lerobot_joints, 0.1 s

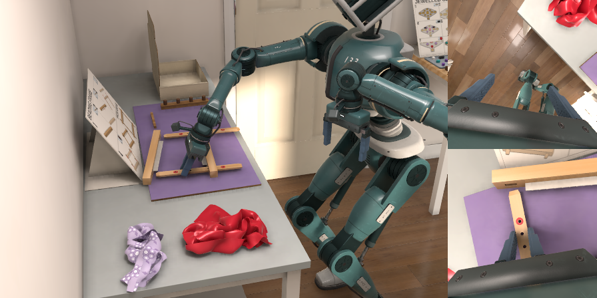R joints 86 8 -108 58 -108 62 -110, 647 -62 29, 42 -8 -90, -18 -98 0, 23. L joints 132 84 -106 129 -70 107 -112, 298 337 247, -1 0 -100, 34 -94 0, 110. Torso joints 315. Base. Camera 1022 1428 971, -28 -82 -49, -94 34 -2
{"right_j1.pos": 86.3, "right_j2.pos": 7.7, "right_j3.pos": -107.7, "right_j4.pos": 57.9, "right_j5.pos": -108.3, "right_j6.pos": 61.9, "right_j7.pos": -110.3, "right_grip.pos": 21, "left_j1.pos": 132.3, "left_j2.pos": 83.6, "left_j3.pos": -106.4, "left_j4.pos": 128.9, "left_j5.pos": -69.5, "left_j6.pos": 107.1, "left_j7.pos": -112.1, "left_grip.pos": 100, "t1.pos": 314.5, "forward.pos": 0.0, "left.pos": 0.0, "turn_left.pos": 0.0}

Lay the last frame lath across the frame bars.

{"right_j1.pos": 87.1, "right_j2.pos": 9.4, "right_j3.pos": -108.3, "right_j4.pos": 63.5, "right_j5.pos": -109.5, "right_j6.pos": 63.0, "right_j7.pos": -106.3, "right_grip.pos": 12, "left_j1.pos": 132.3, "left_j2.pos": 83.6, "left_j3.pos": -106.4, "left_j4.pos": 129.0, "left_j5.pos": -69.5, "left_j6.pos": 107.1, "left_j7.pos": -112.0, "left_grip.pos": 100, "t1.pos": 314.6, "forward.pos": -0.3, "left.pos": -0.1, "turn_left.pos": 0.0}
